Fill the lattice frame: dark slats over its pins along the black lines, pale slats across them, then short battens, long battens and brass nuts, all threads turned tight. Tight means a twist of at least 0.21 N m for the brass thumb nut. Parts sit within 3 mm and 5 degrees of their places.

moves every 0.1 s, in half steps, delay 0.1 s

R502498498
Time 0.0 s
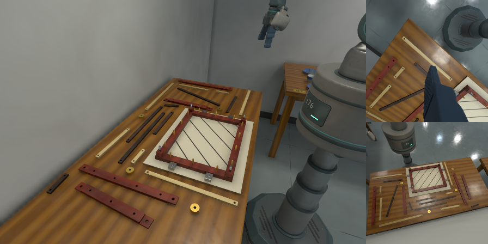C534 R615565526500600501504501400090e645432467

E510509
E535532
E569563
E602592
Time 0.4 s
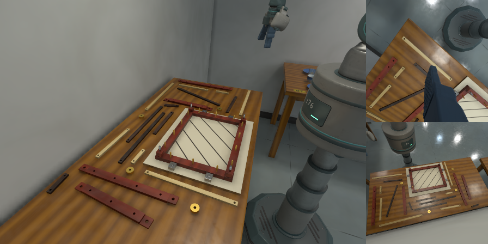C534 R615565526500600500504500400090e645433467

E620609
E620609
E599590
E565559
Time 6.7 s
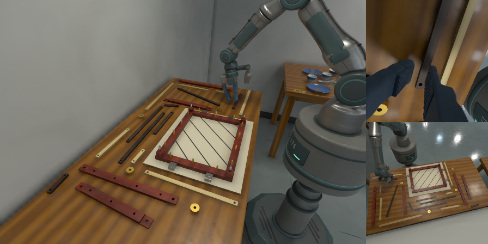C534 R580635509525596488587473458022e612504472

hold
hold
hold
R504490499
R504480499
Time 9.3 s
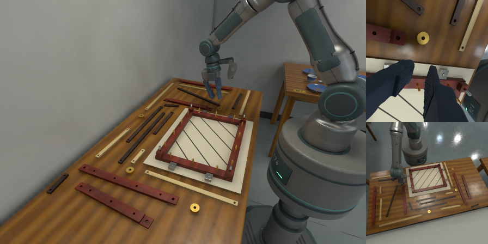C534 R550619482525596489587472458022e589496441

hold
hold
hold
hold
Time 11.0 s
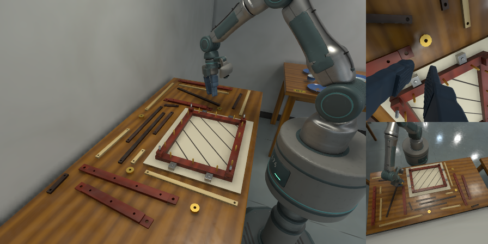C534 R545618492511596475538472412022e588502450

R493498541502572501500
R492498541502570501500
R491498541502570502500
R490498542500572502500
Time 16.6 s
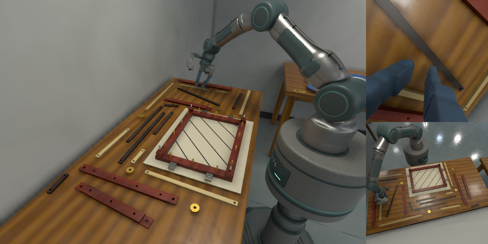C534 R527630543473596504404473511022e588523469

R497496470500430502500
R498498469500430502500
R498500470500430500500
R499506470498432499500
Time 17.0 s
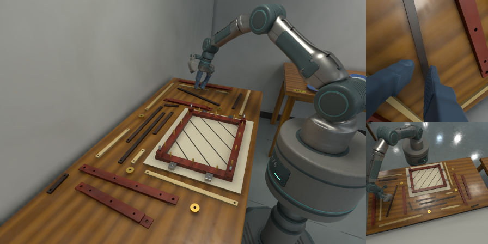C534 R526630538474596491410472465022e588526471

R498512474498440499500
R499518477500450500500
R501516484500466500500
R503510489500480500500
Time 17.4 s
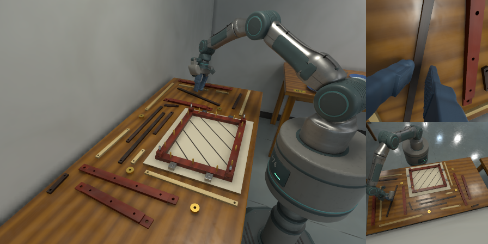C534 R525633533481596481432473432022e584532472

hold
hold
hold
R502506499
R502516499
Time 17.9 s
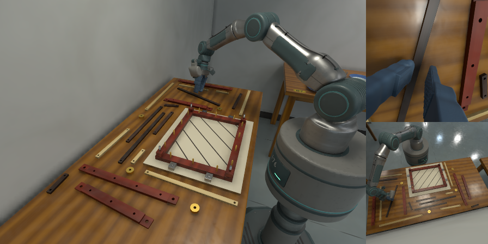C534 R526634533481596480434473430022e584533473

R502526499
R502528499501500502500
R500524497
R502520496
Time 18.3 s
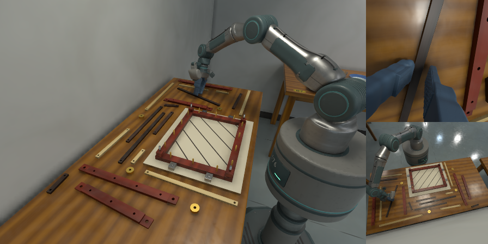C534 R525640533481596480434473430022e583536474

R503512498
R503508498
hold
hold
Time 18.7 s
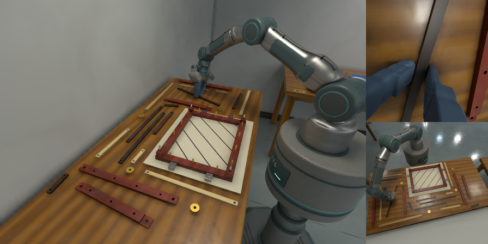C534 R525642533481596481434473430021e583537474

R500504497500500500488
hold
hold
hold
hold
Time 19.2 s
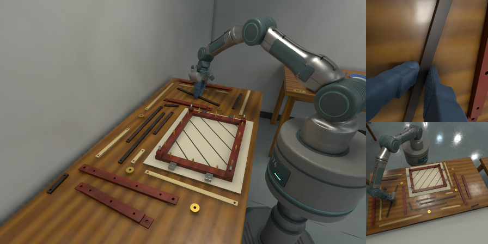C534 R525643533481596481434473430014e583537474

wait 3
R502492496
R503482495
R503458485500502500500
R506438469498504501500
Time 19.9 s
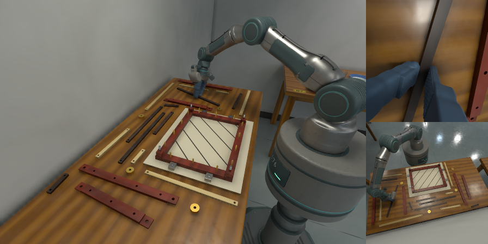C534 R525641532481596481434473430014e584534473

R511424437498508501500
R518426408498510501500
R518440385500514500500
R519460374497514500500
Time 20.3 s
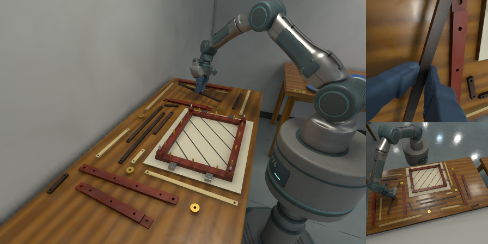C534 R527629522479596481431472433014e586519465

R521480369497516500500
R521492370497516500500
R522496371497516500500
R521496370497514500500
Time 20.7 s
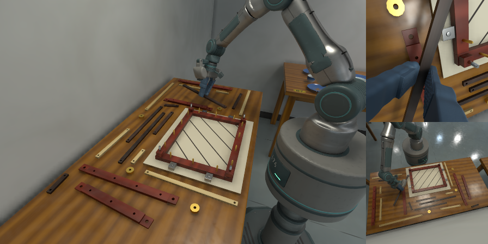C534 R531624496477596483424471441014e590501450

R522496371497514500500
R521496370497516500500
R522496370498516503500
R522496372498514503500
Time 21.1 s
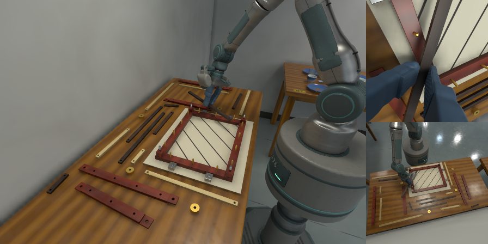C534 R535624467474595485418470451014e595489433

R521498374497514501500
R519498383497514501500
R516500406497512501500
R512500435
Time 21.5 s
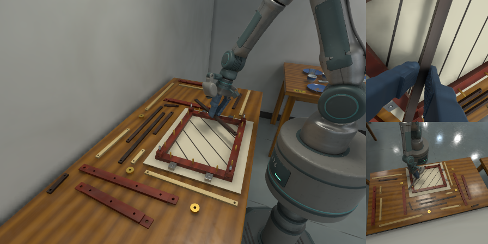C534 R538625443471595487414469460014e598483421

R508502465500502500500
R503500486500502500500
hold
hold
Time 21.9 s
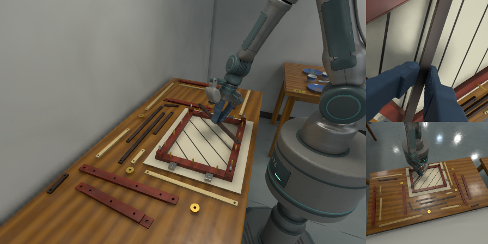C534 R539625437471595488413469463014e598482418

hold
hold
R502504496
R502510496502498501500
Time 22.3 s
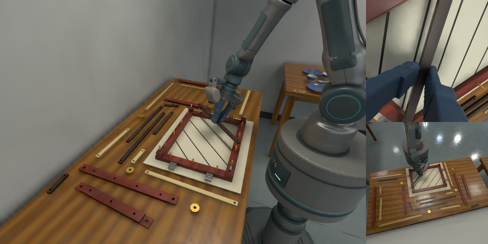C534 R539625437471595488413468463014e598482419

R501512498
R501508498
R501506498
R502506496
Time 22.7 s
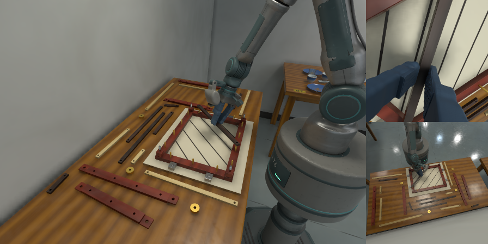C534 R539628437471595488413468462014e596484420

R502508496
R503510499
R503516499
R503522499
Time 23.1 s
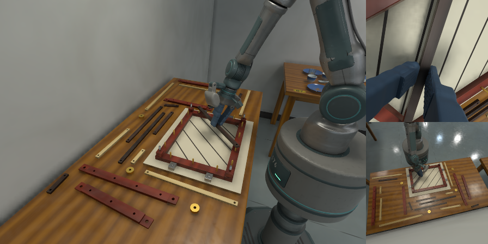C534 R539630437471595488413468462014e594485421

R504524497
R504522497
R504516497
hold
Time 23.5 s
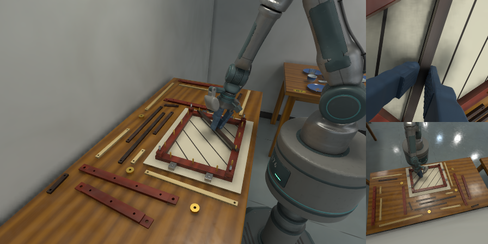C534 R539635437471595488413468462014e590488424

R501500498
hold
hold
R501498498500500500510
R499498497500500500507
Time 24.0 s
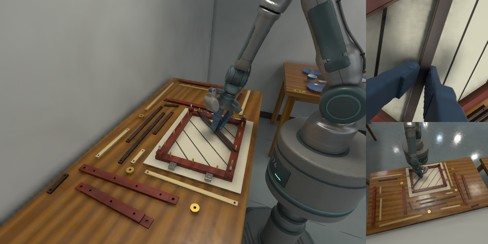C534 R539636437471595488413468462014e589488424

hold
hold
hold
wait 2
R501490498
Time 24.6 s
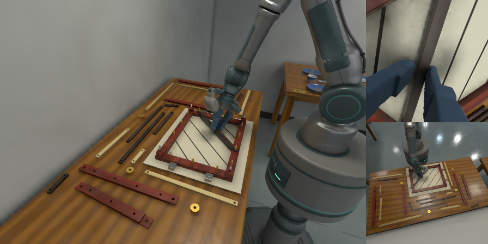C534 R539636437471595488413468462021e589488424

R501480498
R498460499
R490446501500504500500
R466448509500510500500
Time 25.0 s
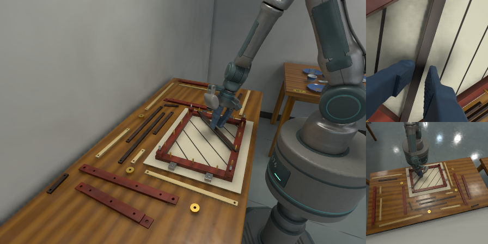C534 R538629437471595488413468462021e594484420

R439462517500516500500
R409482525500524500500
R387492533501530498500
R375498534501534498500
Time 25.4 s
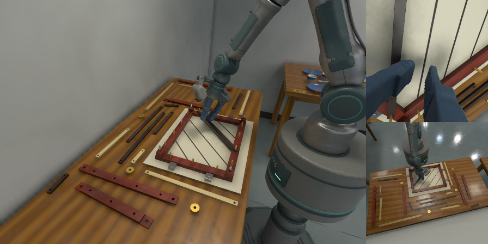C534 R521624442470595492408470476021e589487419

R373498536500536500500
R374498534500536500500
R373496536500536500500
R373496535500536500500
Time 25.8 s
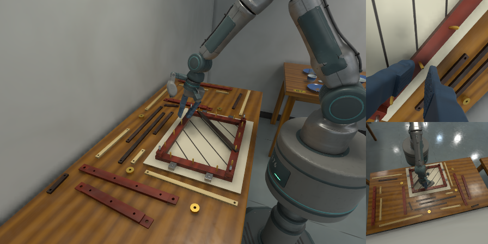C534 R495624449471596499404471499021e575496421

R374500535500536500500
R375506536500536500500
R377516536500534502500
R389534533500532502500
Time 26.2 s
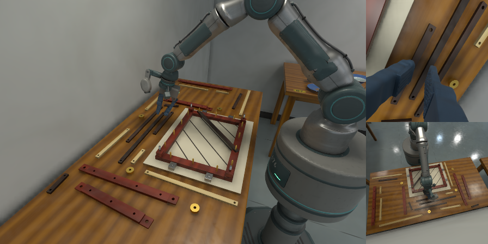C534 R470626457473596506406473522021e560511424

R407548525500526502500
R438544515502518502500
R467528508500510502500
R488510503
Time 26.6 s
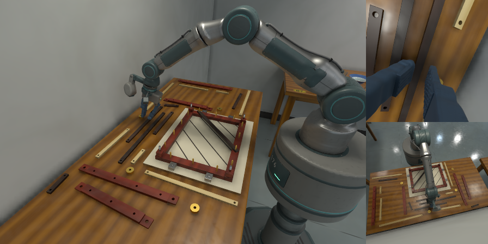C534 R456634461475596510410473535021e550526425

R498502501501502502500
hold
R503498497
hold
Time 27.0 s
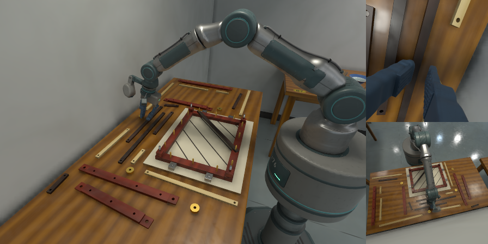C534 R455635462474596510411472535021e550527426

hold
R504504499
R504512499
R504522499
R504526499
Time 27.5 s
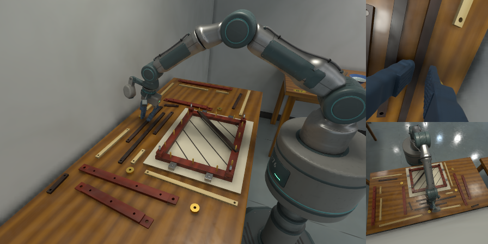C534 R455637462474596510411472535021e550527426

R504524499
R504518499
R502512499
R501508498
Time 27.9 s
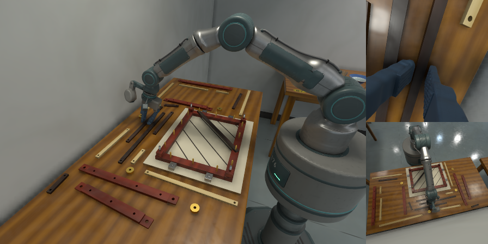C534 R455642462474596510411472535021e548530426

R501504498
hold
hold
R501502498501500502488
hold
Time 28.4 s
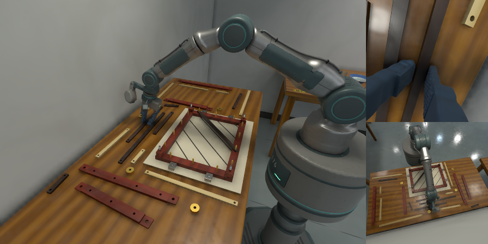C534 R456642462475596510411473535021e548531426

hold
hold
R502500499
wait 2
R501494498
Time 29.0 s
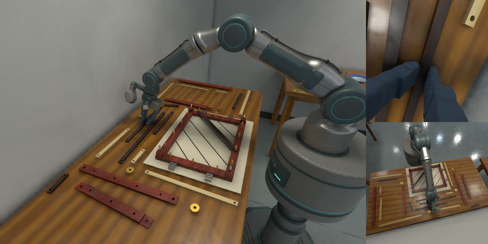C534 R455642462474596510411472535014e548530426

R503484497500498500500
R514458490500496500500
R527434477500490500500
R552418456501482502500
R574420437501474502500
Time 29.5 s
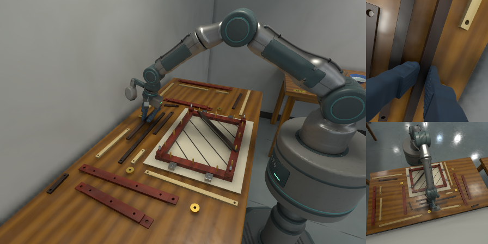C534 R458634459473596509409471531014e554519424

R593428421500468502500
R598444413500464500500
R602466410498462500500
R604484411498462502500
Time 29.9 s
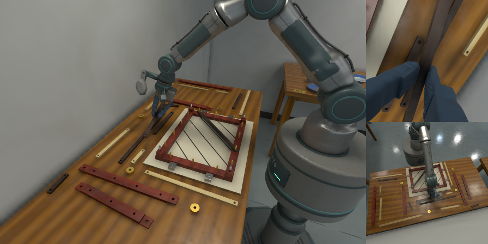C534 R476621444469595504405469510014e568500416

R603494412498462502500
R604498410500462502500
R604502410498462502500
R603506412498462502500
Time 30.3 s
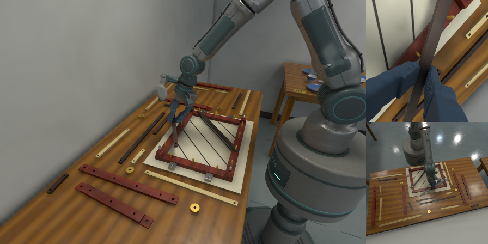C534 R497621426467594496407467485014e581489410

R594514421498466501500
R579520433498470499500
R554518456498480499500
R530512475498488499500
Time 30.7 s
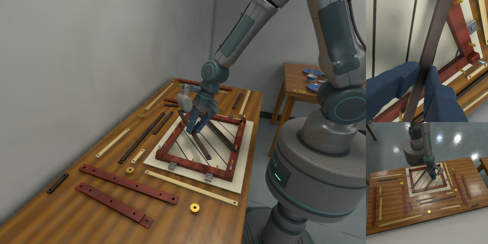C534 R513623413468594488412466467014e586485407

R513504489
hold
R503498499
hold
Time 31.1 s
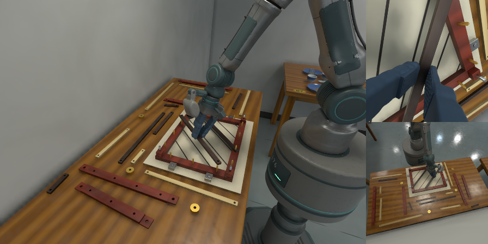C534 R516625409469594486414466463014e586485406

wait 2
R502504501502500501500
R502508501
R503510499
R501508498
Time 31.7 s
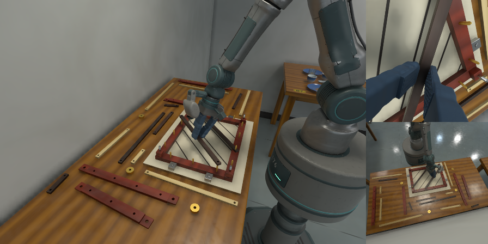C534 R516626409469594486414466462014e586486406

R503506499
R502506501
R503508499
R503510499
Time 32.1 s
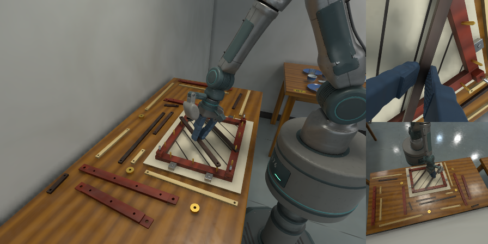C534 R516628409469594487414466462014e584487407

R501516498
R503520499
R503524499
R503522499
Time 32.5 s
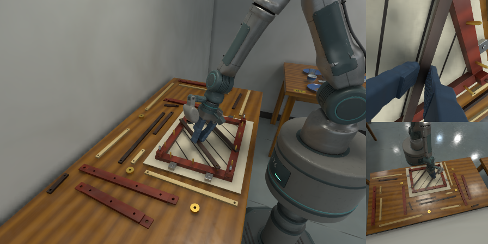C534 R516632409469594486414466463014e581488407

R503516499
R503508499
hold
hold
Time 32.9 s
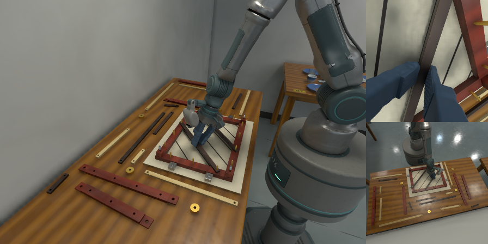C534 R516635410468594486414466463014e578490408

R501498498500500500510
R499498497500500500508
hold
hold
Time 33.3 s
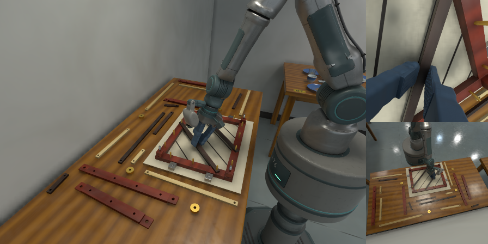C534 R516635409469594486414466462020e578490408

hold
hold
hold
hold
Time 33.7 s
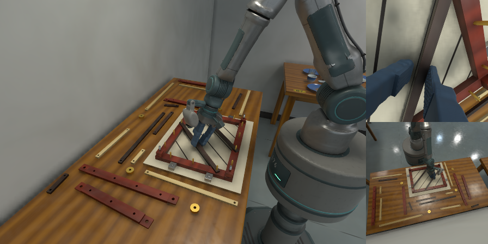C534 R516635409469594486414466462022e578490408

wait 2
R501492498
R501484498
R500466500
R496452503500502500500
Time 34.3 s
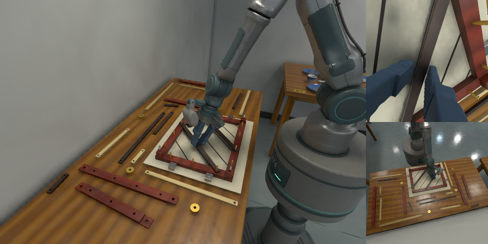C534 R516634409469594486414466463022e579490408

R479448509502508501500
R457458515501516498500
R427476527501526498500
R406490537499536497500
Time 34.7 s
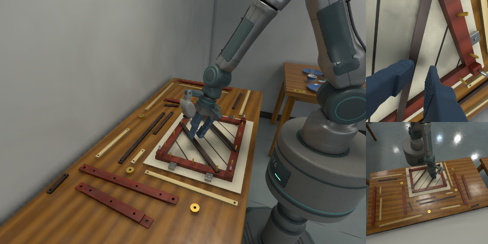C534 R510624412468594489411467469022e583487406

R393498542501542498500
R389498544501542496500
R389498545501542496500
R388498546500544498500
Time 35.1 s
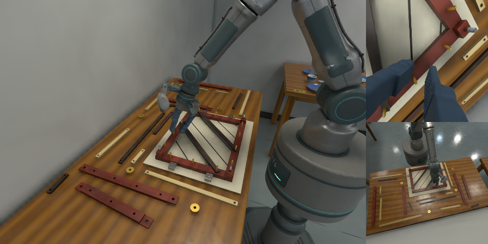C534 R488624420470595498405470494022e571496408

R388510544500544498500
R393522543500542498500
R406540538500538498500
R423546531500532500500
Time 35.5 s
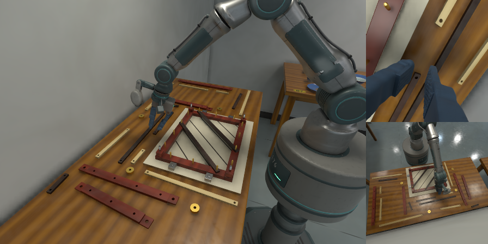C534 R468626429473596505406472519022e560507410

R451538519500520502500
R475522508500510502500
R492506502501504502500
R499502498
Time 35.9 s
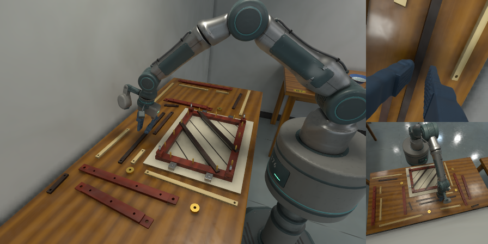C534 R456634434475596509410473534022e551519411

R501498498
hold
hold
hold
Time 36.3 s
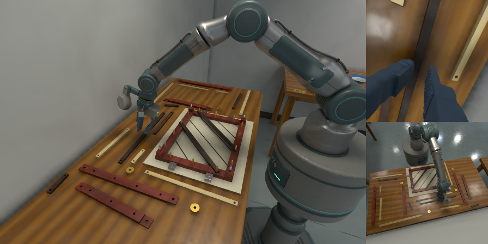C534 R456634434474596510410472534022e550519411

R502506499
R502514499
R502524501
R502526501
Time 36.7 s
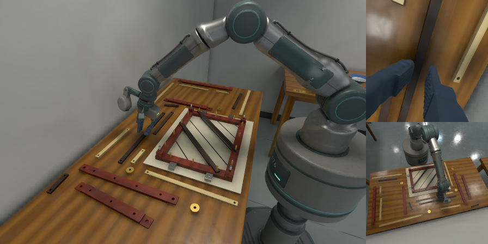C534 R456637434474596510410473534022e549521412

R504526499
R504520499
R504512499
R502508499
